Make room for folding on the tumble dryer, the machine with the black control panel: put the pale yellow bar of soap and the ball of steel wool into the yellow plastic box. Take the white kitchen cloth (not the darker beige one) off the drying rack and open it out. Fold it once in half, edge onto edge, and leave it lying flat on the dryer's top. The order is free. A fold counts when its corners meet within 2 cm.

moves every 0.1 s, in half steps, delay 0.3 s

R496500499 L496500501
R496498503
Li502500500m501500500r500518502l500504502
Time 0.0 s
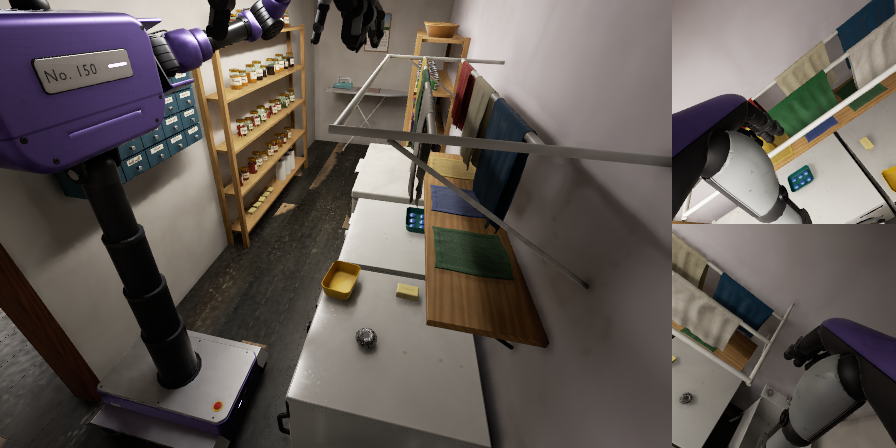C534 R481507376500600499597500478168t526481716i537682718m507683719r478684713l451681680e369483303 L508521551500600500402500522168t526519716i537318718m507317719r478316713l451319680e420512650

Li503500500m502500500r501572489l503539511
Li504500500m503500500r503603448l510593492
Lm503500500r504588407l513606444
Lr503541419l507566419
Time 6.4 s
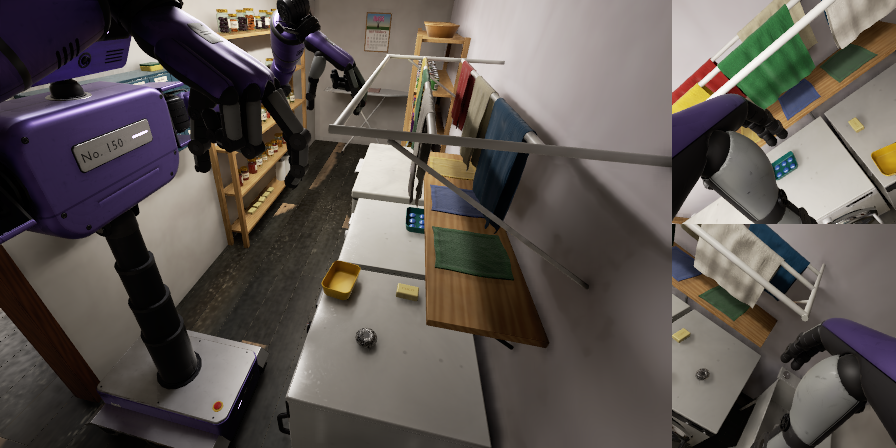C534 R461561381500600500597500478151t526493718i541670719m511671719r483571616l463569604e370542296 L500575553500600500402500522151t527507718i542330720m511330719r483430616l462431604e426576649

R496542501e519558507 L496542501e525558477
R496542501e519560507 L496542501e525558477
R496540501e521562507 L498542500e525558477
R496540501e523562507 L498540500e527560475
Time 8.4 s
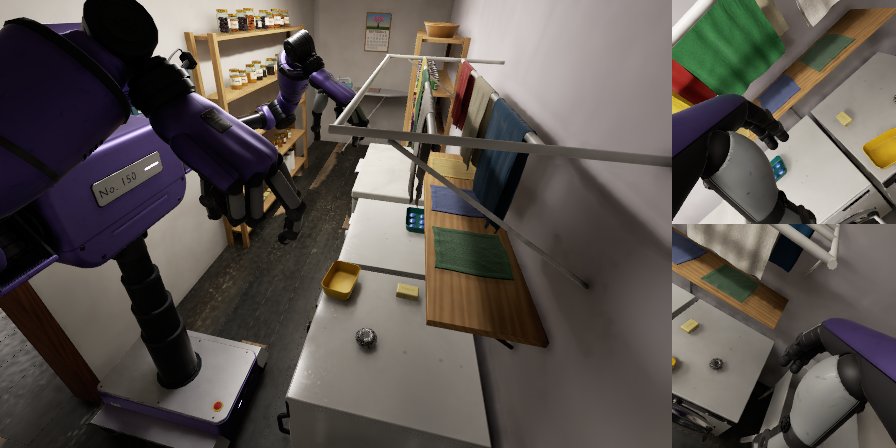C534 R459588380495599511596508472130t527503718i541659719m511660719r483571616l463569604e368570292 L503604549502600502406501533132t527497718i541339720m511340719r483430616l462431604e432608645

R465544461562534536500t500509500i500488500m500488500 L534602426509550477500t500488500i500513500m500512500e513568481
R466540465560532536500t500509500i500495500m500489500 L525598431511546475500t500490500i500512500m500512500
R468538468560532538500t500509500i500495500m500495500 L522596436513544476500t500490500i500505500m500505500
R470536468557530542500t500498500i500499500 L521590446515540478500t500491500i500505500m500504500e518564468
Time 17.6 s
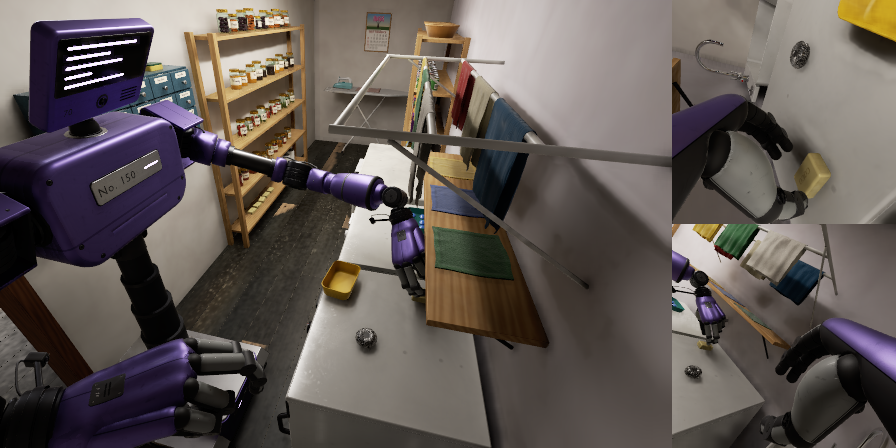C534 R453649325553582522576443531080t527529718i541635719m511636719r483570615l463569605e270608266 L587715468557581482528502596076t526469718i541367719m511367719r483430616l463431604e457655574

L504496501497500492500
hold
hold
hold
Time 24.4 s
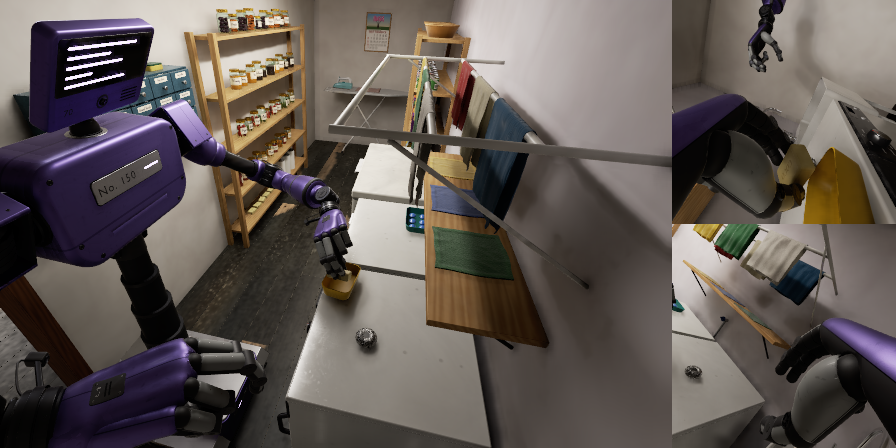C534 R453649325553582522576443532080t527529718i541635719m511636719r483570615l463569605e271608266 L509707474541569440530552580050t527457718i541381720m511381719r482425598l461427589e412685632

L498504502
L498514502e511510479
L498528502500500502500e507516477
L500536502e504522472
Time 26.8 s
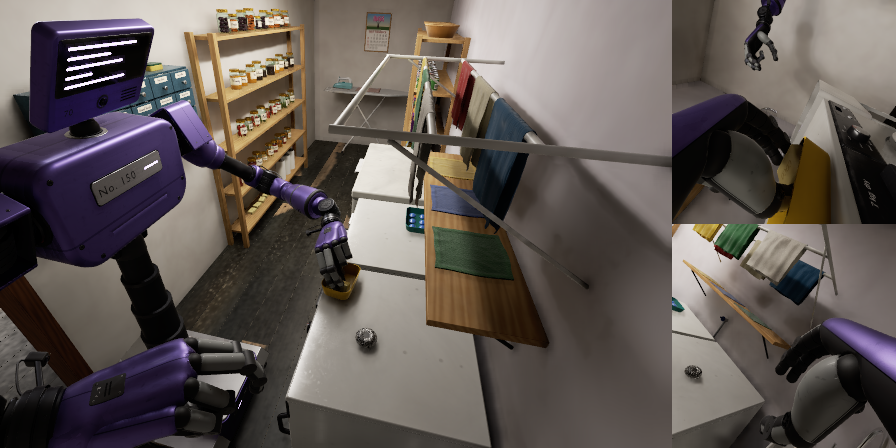C534 R453649325553582522576443531080t527529718i541635719m511636719r483570615l463569605e271608266 L508721473537568437529555578049t526456718i541381720m511381719r482425598l461427589e409693628

L498498502t500501500i500499500m500499500
Lt500501500i500498500m500498500
Lt500502500i500497500m500497500
Lt500503500i500496500m500496500
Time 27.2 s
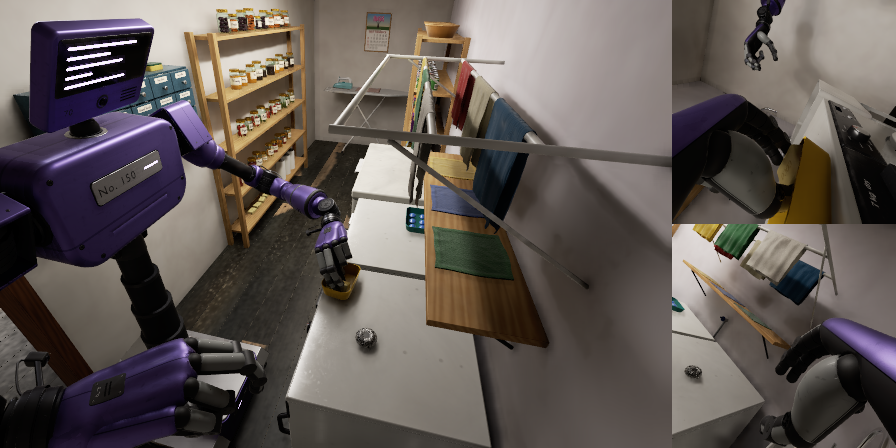C534 R453649325553582522576443531080t527529718i541635719m511636719r483570615l463569605e271608266 L508721473537569437530555578050t526458718i541381719m511381719r483425598l460427589e409693628

Lt500504500i500494500m500495500r500501503l501500502
Li500496500r500506506l502503508
Lr500503511l503505508
Lt501500500r500502507l501501507
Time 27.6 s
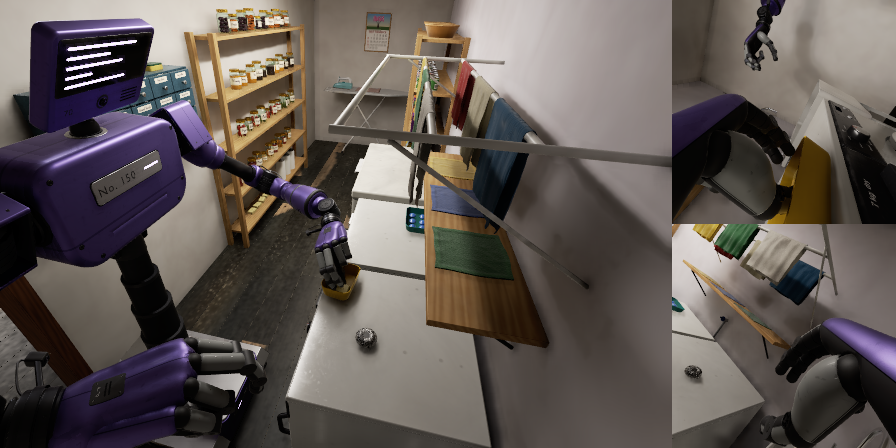C534 R453649325553582522576443531080t527529718i541635719m511636719r483570615l463569605e271608266 L508721474537568437530555578056t526460718i541378720m511377719r483425598l460427589e409693628

Lr499501504l501500503
L500496502r499500504l501500503
L500490502504500499500r499500504l501500503
L500474500504498499500r500500504l501500503
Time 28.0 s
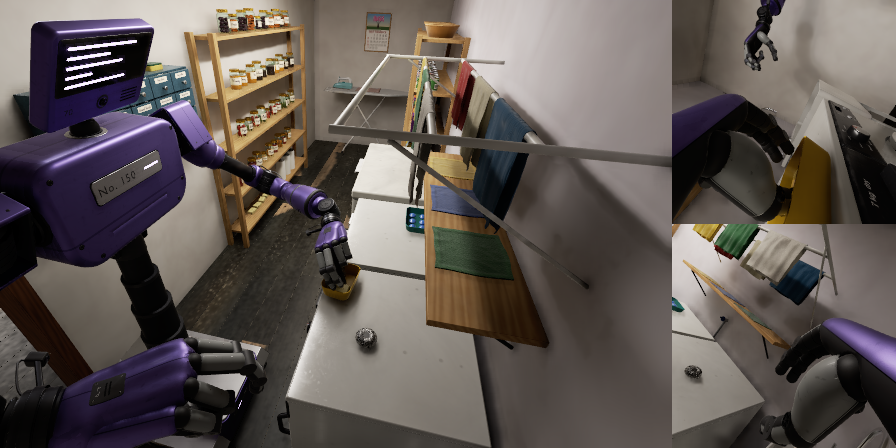C534 R453649325553582522576443531080t527529718i541635719m511636719r483570615l463569605e271608266 L508721474537569437530555578062t526462718i541374720m511374719r483429608l462430598e409692628

L499452496504496501500t500501500i500499500r500500504l500500503
L499440494501492504500t500509500i500491500m500491500r500500504
L504440488499488506500t500516500i500484500m500484500l501501502
L502456482499482508500l501501502e531472498
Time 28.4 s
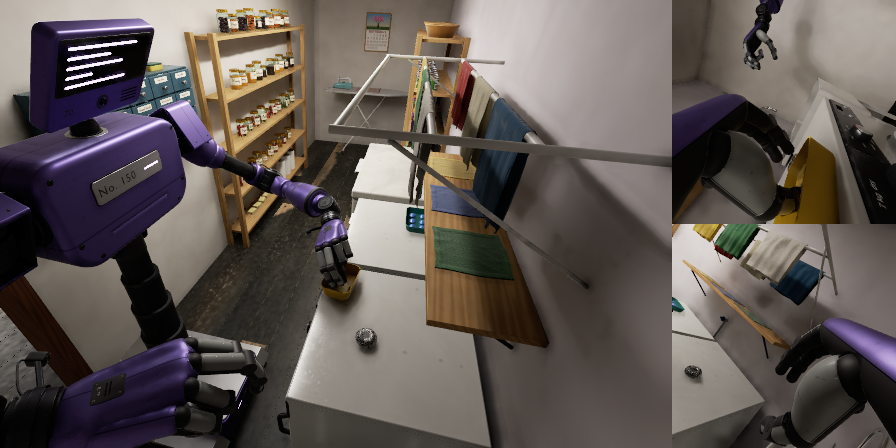C534 R453649325553582522576443531080t527529718i541635719m511636719r483570615l463569605e271608266 L509718473538570439529553579062t526462718i541374720m511374719r483430612l462430601e410691629

L505472476499474510500e531468498
L503480474499472510500e526482489
L501484476499476510500e515508476
L499486476497478510500e507532463
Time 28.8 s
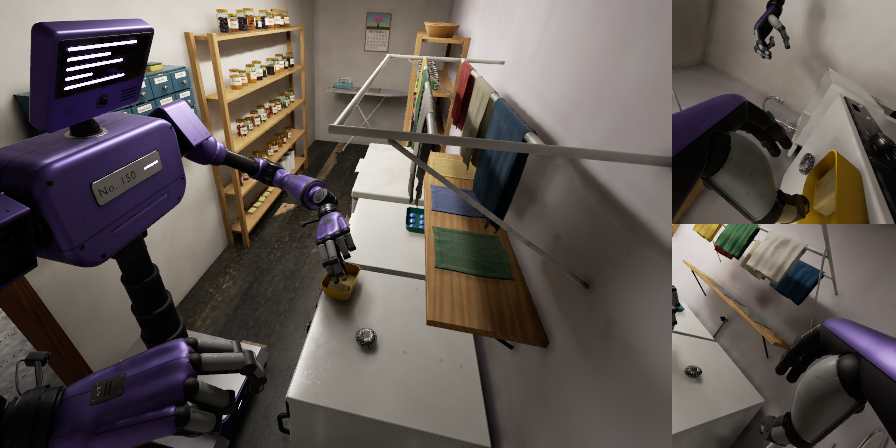C534 R453649325553582522576443531080t527529718i541635719m511636719r483570615l463569605e271608266 L510708470540573445516554583092t526477718i542359720m511359719r483430616l463432604e415683633

L502488472497478508500e497556447
L500490470499476508500e493572432
L502488470499472510500e492576420
L506486469499468510500e494576408
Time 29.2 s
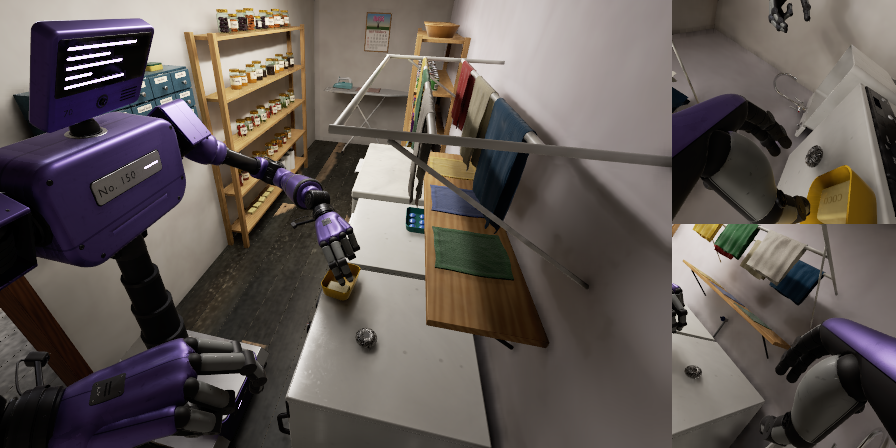C534 R453649325553582522576443531080t527529718i541635719m511636719r483570615l463569605e271608266 L512705466543577452497554584094t526478718i542358720m511358719r483430616l463432604e418680632

L508486467498466512500
L508488467500466512500
L508488467500466512500
L509486465503466510500
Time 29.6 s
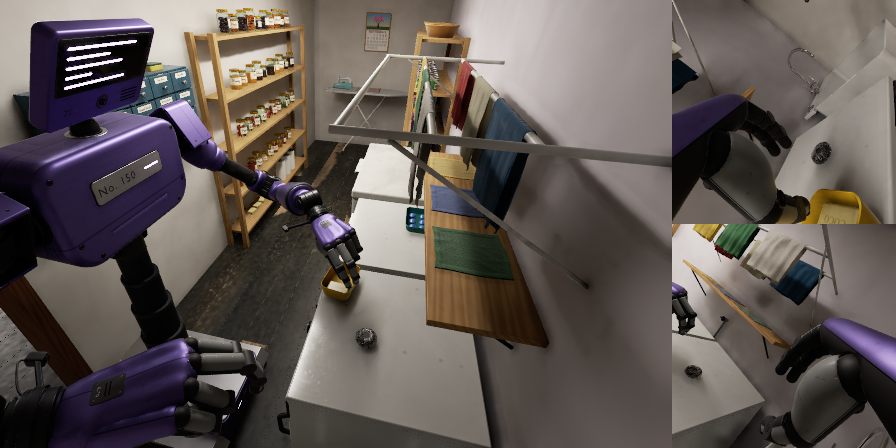C534 R453649325553582522576443532080t527529718i541635719m511636719r483570615l463569605e271608266 L514703460544581461472553580094t526478718i542358720m511358719r483430616l463432604e415695618

L509486465503466510500
L509486465502466512500
L508488467502466512500
L508488467502468512500
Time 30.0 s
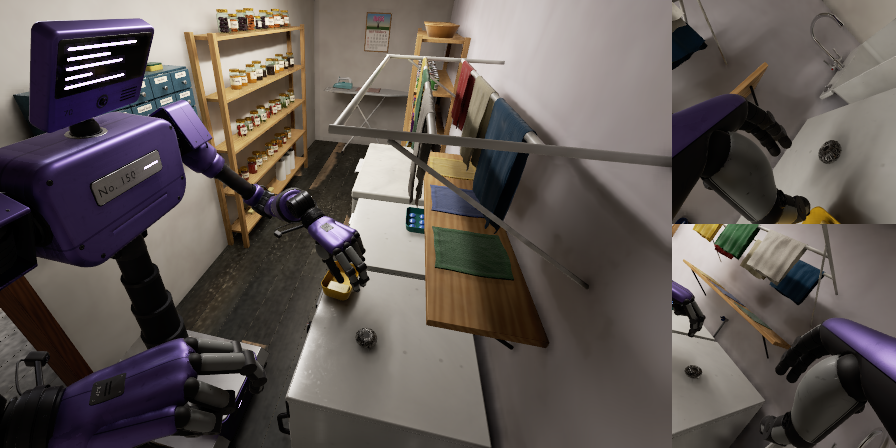C534 R453649325553582522576443532080t527529718i541635719m511636719r483570615l463569605e271608266 L516701454543585470450550571094t526478718i541358720m511358719r483430616l463432604e414708596

L509492465502468512500e526492391
L511496461504468515500e539476406
L511504459504468515500e549462420
L514512457502468512500e550454428
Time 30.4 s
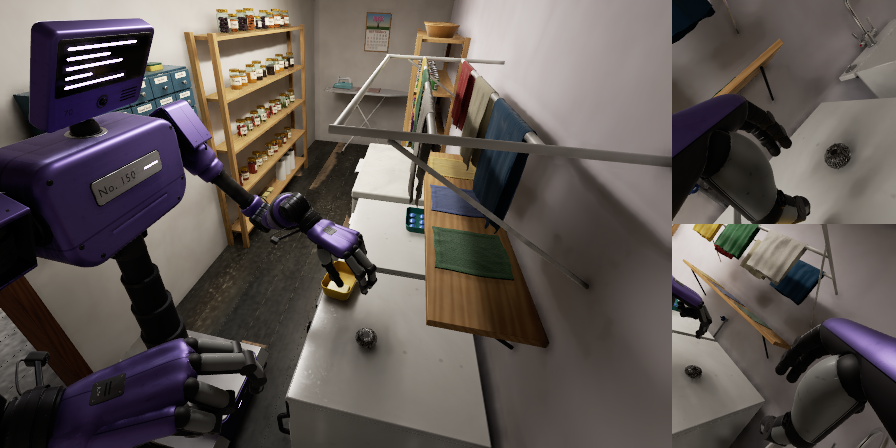C534 R453649325553582522576443531080t527529718i541635719m511636719r483570615l463569605e271608266 L519699447538591481427542553094t526478718i541358720m511358719r483430616l463432604e416712572

L516520458502468512500e546452429
L518522456502468514500e538454424
L518524456502468514500e526460411
L516526454500470514500
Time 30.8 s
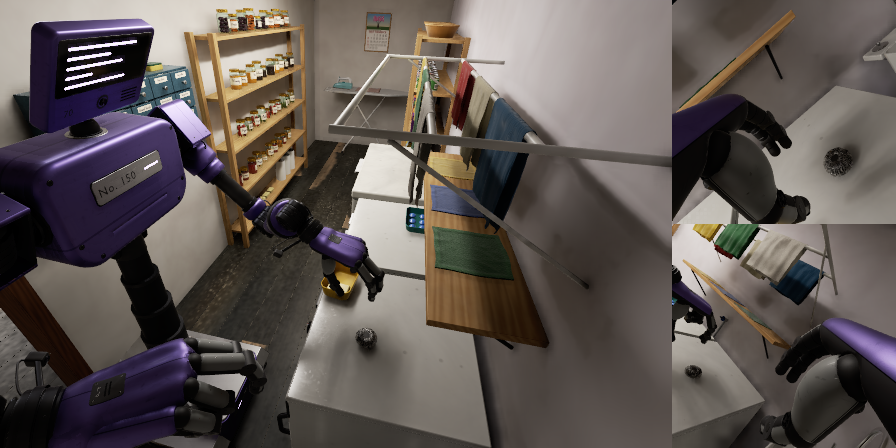C534 R453649325553582522576443531080t527529718i541635719m511636719r483570615l463569605e270608266 L522701439531595491411532533094t526478718i541358720m511358719r483430616l463432605e424706555

L514528453500470514500e509462404
L514528455500468512500e519448414
L516526456500468512500e528436423
L516528456500470512500e530430425
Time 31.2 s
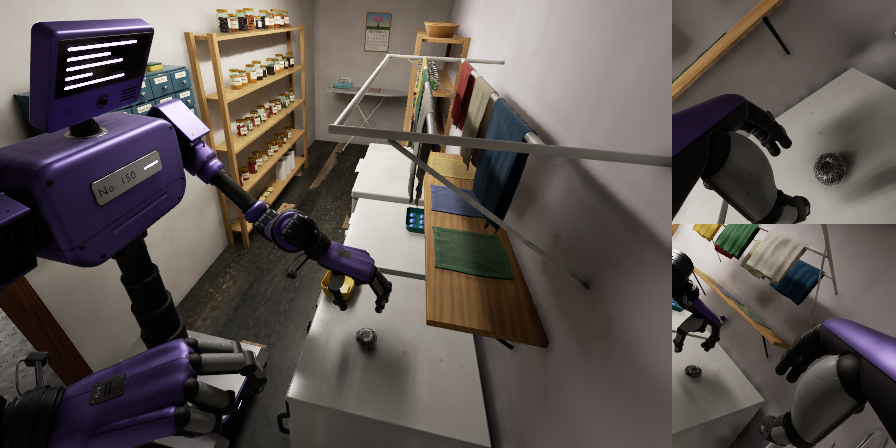C534 R453649325553582522576443531080t527529718i541635719m511636719r483570615l463569605e270608266 L526707430520598497402520510094t526478718i541358720m511358719r483430616l463432605e429698537

L516526458500472512500e526424427
L515522464499474510500e521426434
L510516473499480508500e517434448
L506510483497486504500e513452463
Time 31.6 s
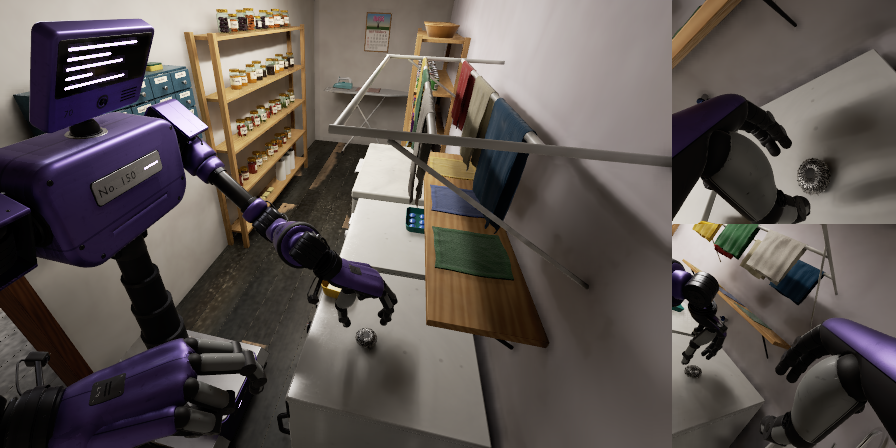C534 R453649325553582521576443531080t527529718i541635719m511636719r483570615l463569605e270608266 L529714421508600502401509485094t526478718i541358720m511358719r483430616l463432605e434686520

L501506490498494502500e509470479
L498502498e503484490
Le501492494
hold
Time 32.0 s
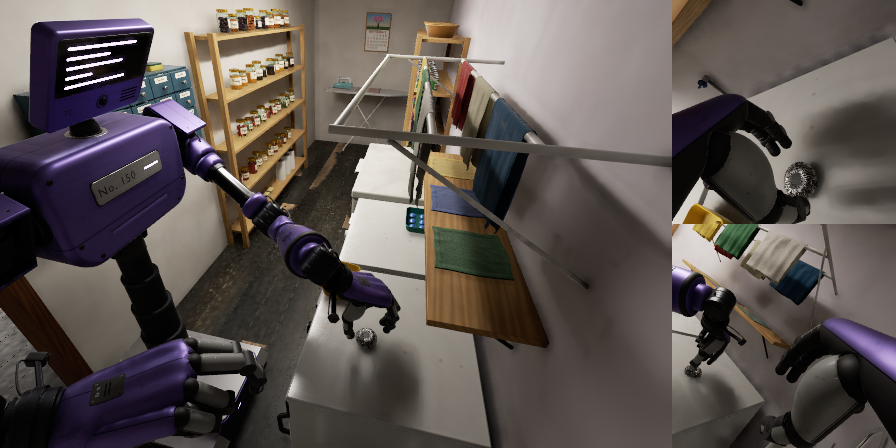C534 R453649325553582522576443531080t527529718i541635719m511636719r483570615l463569605e270608266 L532717415502600503404503471094t526478718i541358720m511358719r483430616l463432605e437673508

L496500499498500500500
hold
L498498502
L497500504
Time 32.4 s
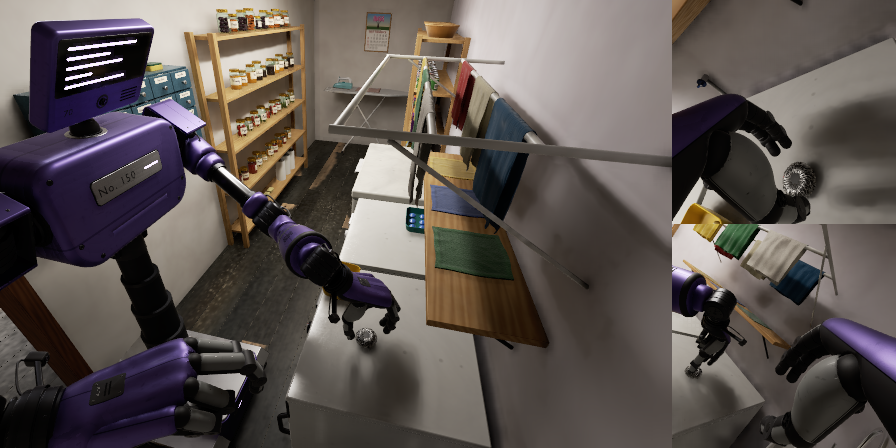C534 R453649325553582522576443532080t527529718i541635719m511636719r483570615l463569605e271608266 L532718415502600503404502471094t526478718i541358720m511358719r483430616l463432605e438672509

L497506504e504488497
L497516504498500500500e510488503
L499526506e513486510
L499532508e513484510
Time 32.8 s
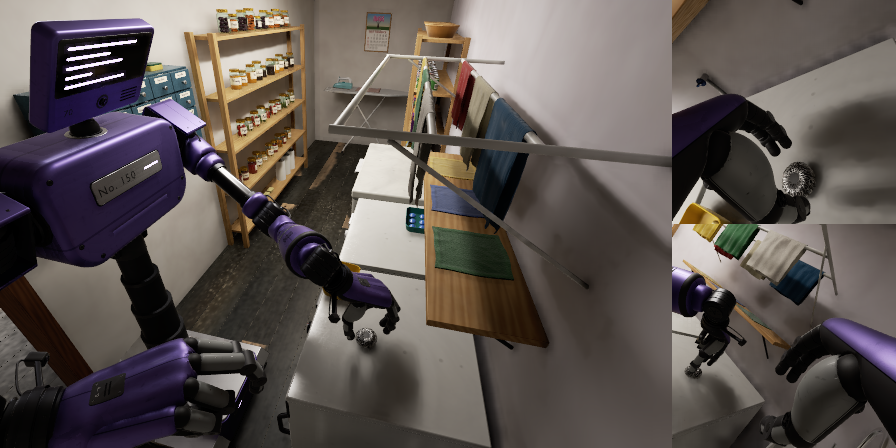C534 R453649325553582522576443531080t527529718i541635719m511636719r483570615l463569605e271608266 L532718415502600502404502471094t526478718i541358720m511358719r483430616l463432605e438672509

L499534506498500502500e513482508
L499528504e511482506
L498518502498500502500e510482499
L498510502e507482495
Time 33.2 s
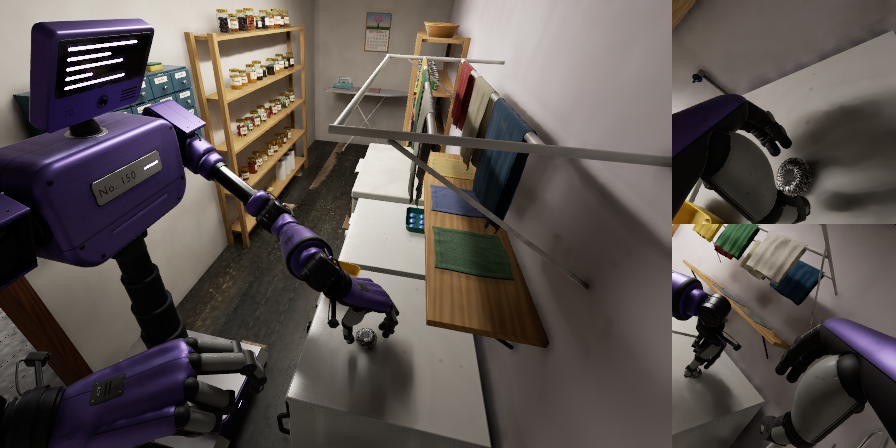C534 R453649325553582522576443531080t527529718i541635719m511636719r483570615l463569605e270608266 L532725416502600502404503471094t526478718i541358720m511358719r483430616l463432605e440672513

hold
hold
hold
Lt500493500i500505500m500505500
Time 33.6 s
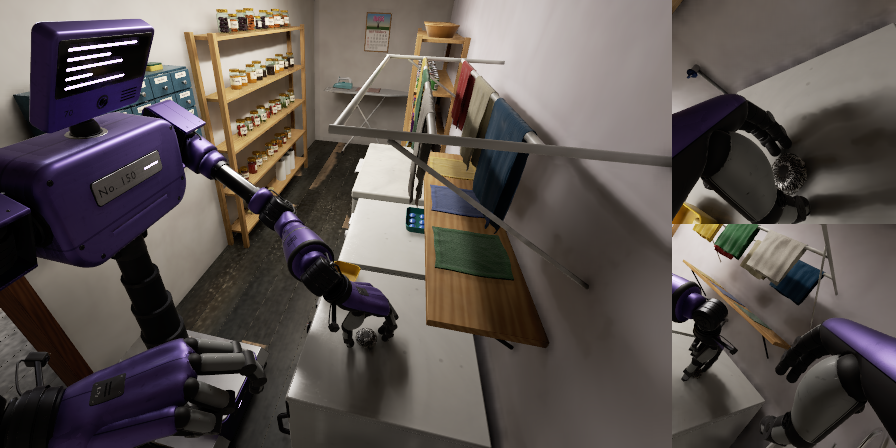C534 R453649325553582522576443531080t527529718i541635719m511636719r483570615l463569605e270608266 L532729416502600501404502470094t526478718i541358720m511358719r483430616l463432605e442670516

hold
Lt500493500i500505500m500505500
Lt500496500i500505500m500505500
Lt500497500i500505500m500505500
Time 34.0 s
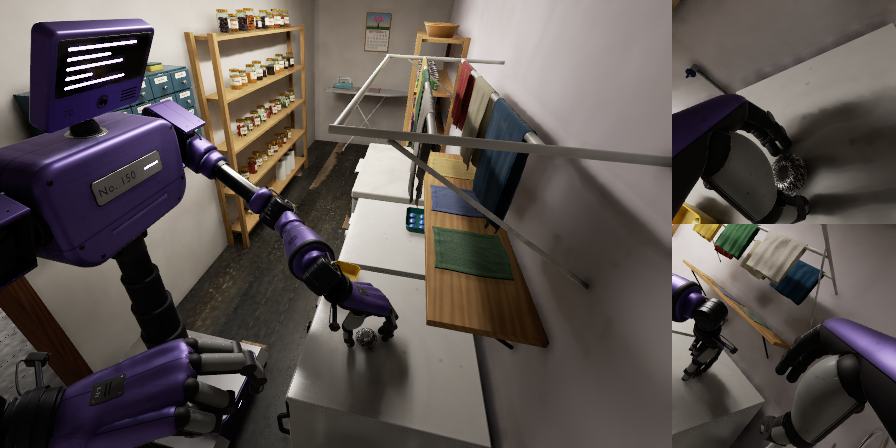C534 R453649325553582522576443531080t527529718i541635719m511636719r483570615l463569605e270608266 L532729416501600500404501471088t526475718i541361720m511360719r483430616l463432605e443670516

Lt500497500i500505500m500505500
Lt500496500i500505500m500505500
Lt500496500i500505500m500505500
Lt500496500i500506500m500505500
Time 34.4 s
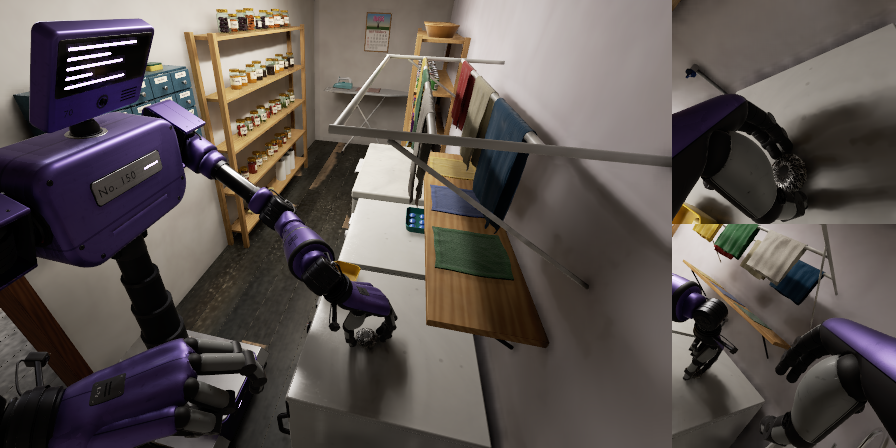C534 R453649325553582522576443531080t527529718i541635719m511636719r483570615l463569605e270608266 L532729416501600500404502471077t527469718i541367720m511367719r483430616l463432605e443670516

Lt500496500i500506500m500505500
Lt500501500i500506500m500499500
Li500506500m500499500
Lt500496499i500501499m500502499r500500499l501500499
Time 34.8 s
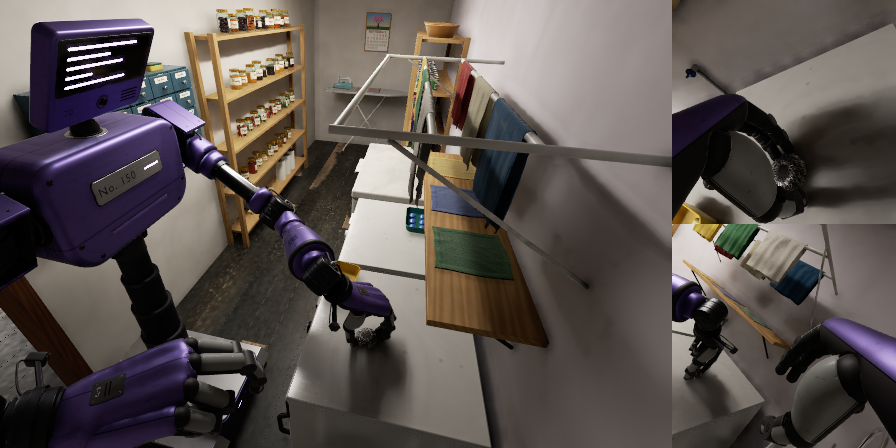C534 R453649325553582522576443531080t527529718i541635719m511636719r483570615l463569605e270608266 L532729416501600500404502471068t527466718i541373720m511372719r483430616l463432605e443670516

Lt500489499i500502499m500505499r500499495l501499496
Lt501485498i499503499m500507498r500500495l501499495
Lr500500495l501499495
L496492501i499506499m500507498r500500495l501499496
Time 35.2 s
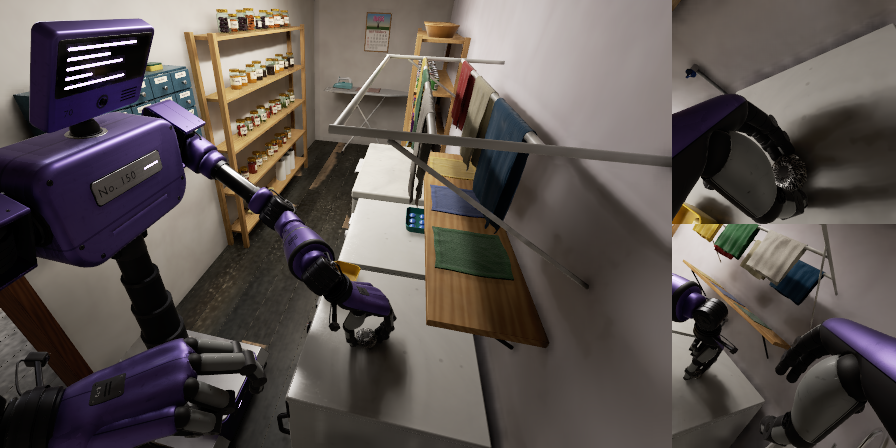C534 R453649325553582522576443531080t527529718i541635719m511636719r483570615l463569605e270608266 L532729416501600500404502471067t527468718i542377720m511372719r483430616l463432604e443670516

L496480501m500507499r500499495l501499496e511472491
L495464505500500498500r500499495l501499496e524454501
L493448519500498498500m500505499r500499495l500499496e534442517
L489438537500498498500t500490499r499499495l500499496e542438536
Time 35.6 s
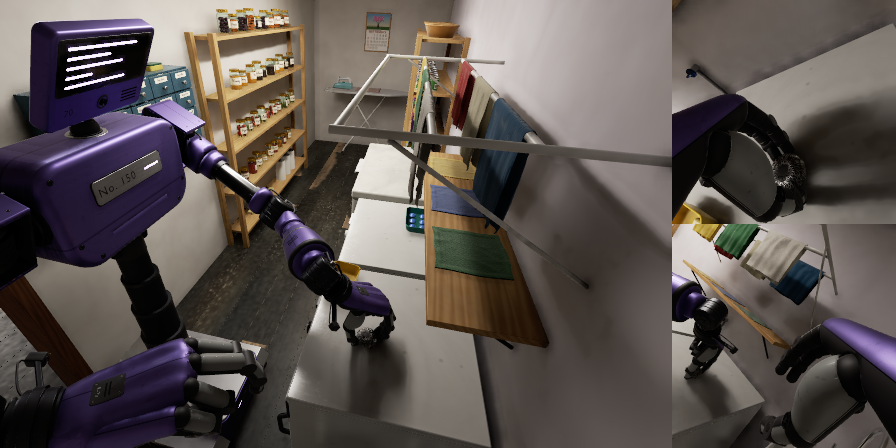C534 R453649325553582522576443531080t527529718i541635719m511636719r483570615l463569605e270608266 L532729416501600500404501470061t527463717i541377719m511374719r483430609l463430598e443670516

L484436560502498498500t500490499i500505500m500506499r499499495l500499496e538454551
L479442580504496497500e526478560
L475452596506494497500t500490498i500506499r500498497l500499497e517496567
L474464606506494497500e513502570
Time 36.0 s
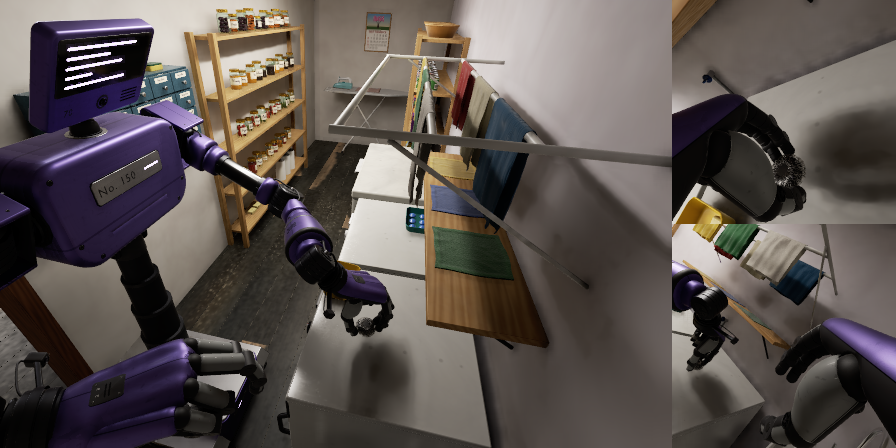C534 R453649325553582522576443531080t527529718i541635719m511636719r483570615l463569605e270608266 L530718421507600500405507469058t527461717i541378719m511375719r483429602l462428592e450661524

L474474609508494497500t500489499i499506499m500507499r500498498e508506574
L473482611508492497500t500490498r499497499e505506573
L471490611508492497500e501510573
L473496611508494497500e498508576
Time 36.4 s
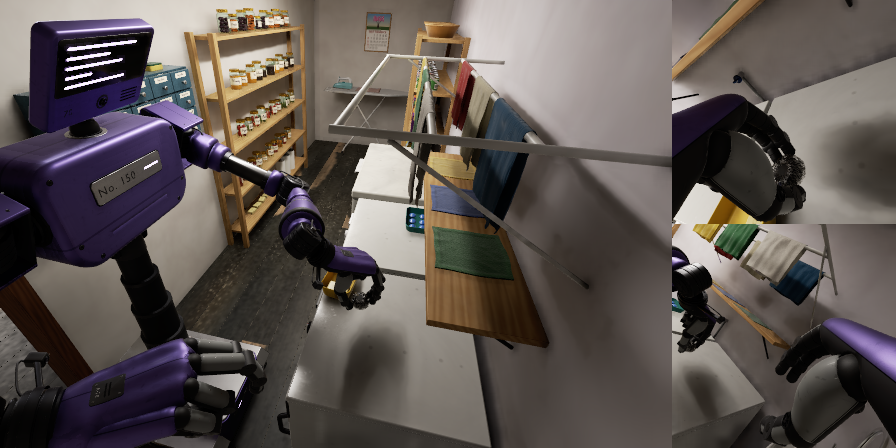C534 R453649325553582522576443531080t527529718i541635719m511636719r483570615l463569605e271608266 L526708441515599502407515466055t527460717i542380719m511377719r483427599l462427589e455660543

L471502613510494499500e494508576
L473502611510492499500e492504574
L477500598508492499500e492500563
L479502580508494499500t499490499i500505499m499506498r500500499e497488552
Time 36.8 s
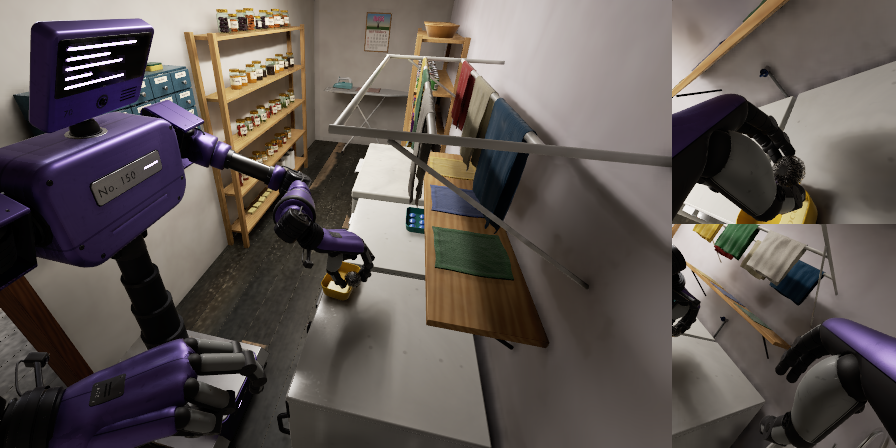C534 R453649325553582522576443531080t527529718i541635719m511636719r483570615l463569605e271608266 L520706465521598505410522463053t527459717i541381719m511378719r482425598l462427589e455663565

L485502554e506476533
L492500533506496503500e508476513
L496498516
hold
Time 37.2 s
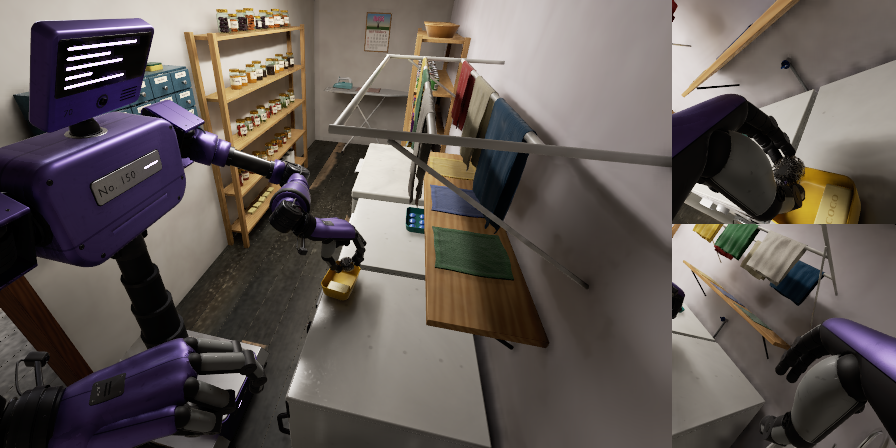C534 R453649325553582522576443531080t527529718i541635719m511636719r483570615l463569605e271608266 L516706483525597508412526461051t527458717i541382719m511379719r482425598l462427589e452663583

Lt501490498i500505499m500507498l500499500
hold
L498502502
L498508502502500500500
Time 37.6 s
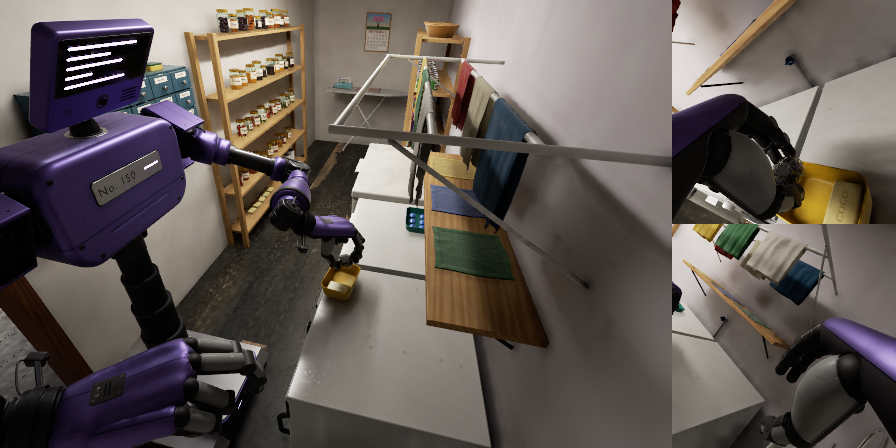C534 R453649325553582522576443531080t527529718i541635719m511636719r483570615l463569605e271608266 L515706487524597509412526460050t526457717i541383719m510379719r483425598l462427589e453660586

L498518502
L498530502
L497540504
L497544504
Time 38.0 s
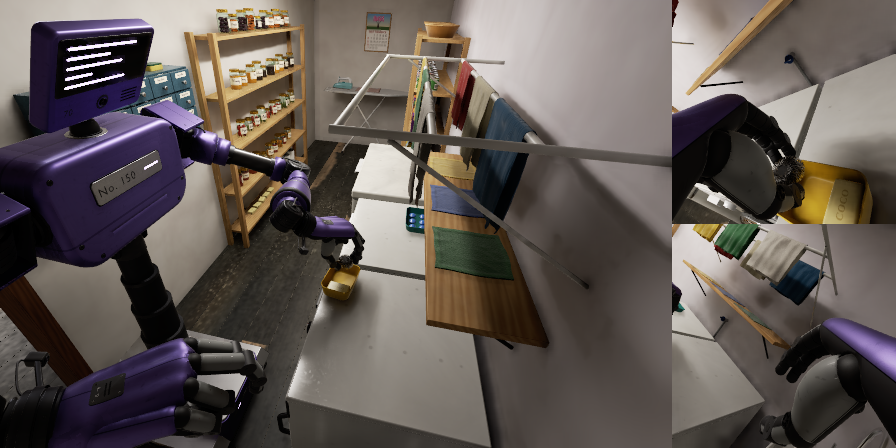C534 R453649325553582522576443531080t527529718i541635719m511636719r483570615l463569605e271608266 L515707487523597511412526460048t527456717i542384719m511380719r483425598l461426589e453660586

L497544504500500500500e492518497
L498536502e495512495
L498524502
L496516501
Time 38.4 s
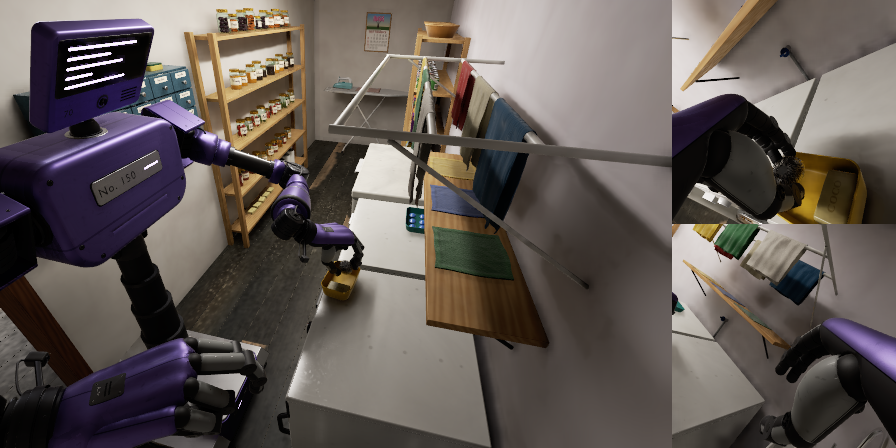C534 R453649325553582522576443531080t527529718i541635719m511636719r483570615l463569605e271608266 L515717488523597511412526460047t527456717i542384719m511381719r483425598l461426589e451664586

L496510501
hold
hold
L498498500
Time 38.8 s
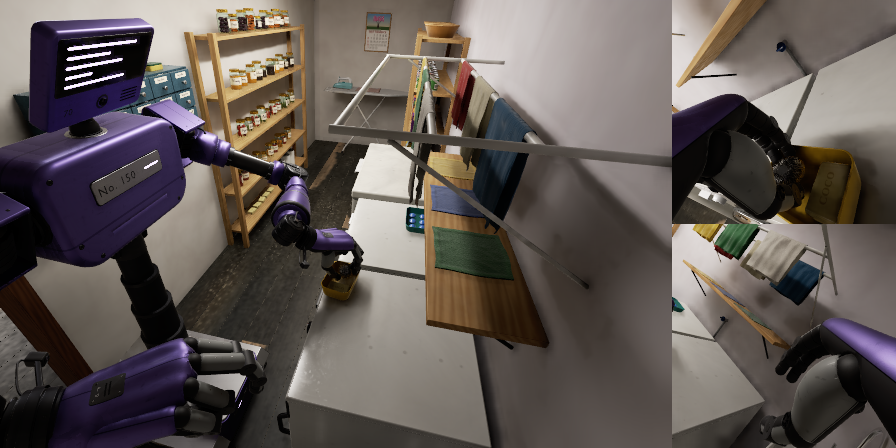C534 R453649325553582522576443531080t527529718i541635719m511636719r483570615l463569605e271608266 L515722488523597512412526460047t527456717i542385719m511381718r483425598l461426589e450666586

hold
hold
Lt500493499m500504499
Lt500497500i500501500m500502500
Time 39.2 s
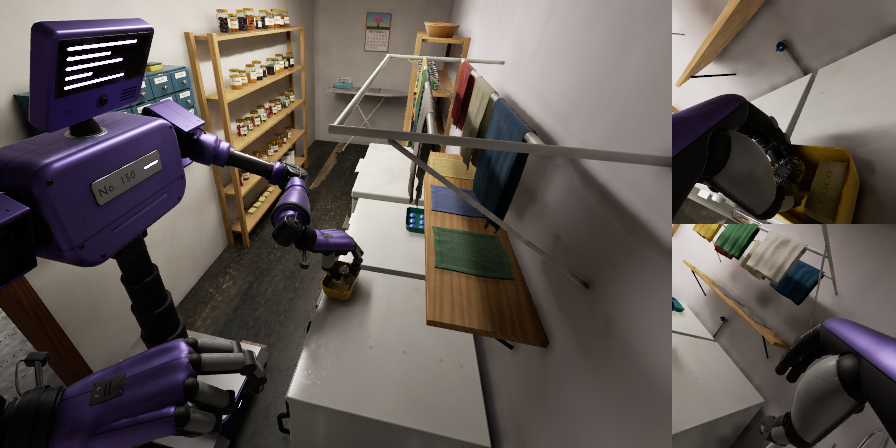C534 R453649325553582522576443531080t527529718i541635719m511636719r483570615l463569605e271608266 L515723488523597511412526460046t527456717i542385719m511381718r483425598l461426589e450667587

Lt500501500i500499500m500499500
Lt500502500i500498500m500498500
Lt500503500i500496500m500496500
Lt500503500i500496500m500496500
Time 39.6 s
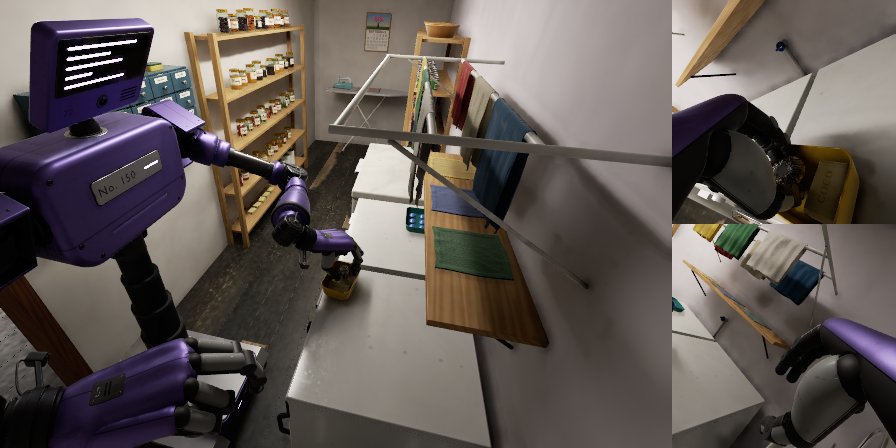C534 R453649325553582522576443531080t527529718i541635719m511636719r483570615l463569605e271608266 L515723488523597511412526460047t527456717i542385719m511381719r483425598l461426589e450667587

Lt500505500i500491500m500494500r500503506l501503506
Lt500504500i500491500m500495500r500502506l500502506
Li500490501m500495501r500503512l502504510
Li500493501r500502509l501501506
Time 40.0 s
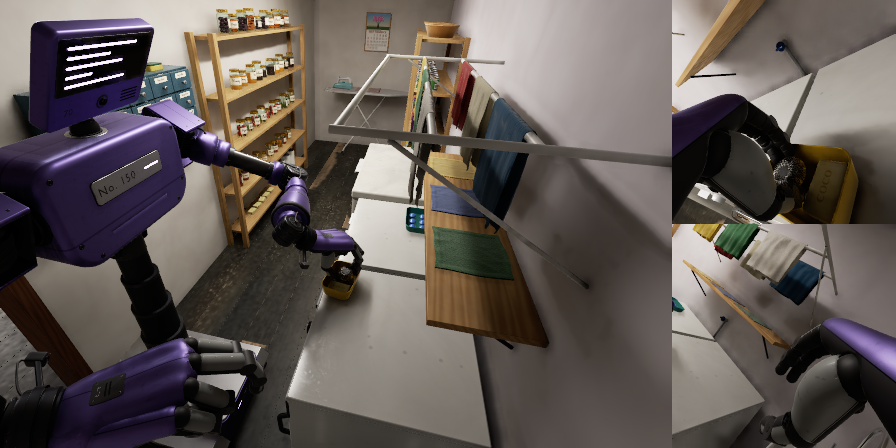C534 R453649325553582522576443531080t527529718i541635719m511636719r483570615l463569605e271608266 L515723488523597511412526460054t527460717i542381719m511377719r483425598l461426589e450667587

Rt500503500i500498500m500497500 Lt500503501i500494501m500497501r500500506l501499505
R498500512498498498500t500512500i500490500m500489500 L498490502r500500504l501500503
R503502527497494496500t500513500i500488500m500488500 L498480500t500505501i501495501r500500504l501500503
R509504554493490491500t500512500i500489500m500488500 L500462500m500498501
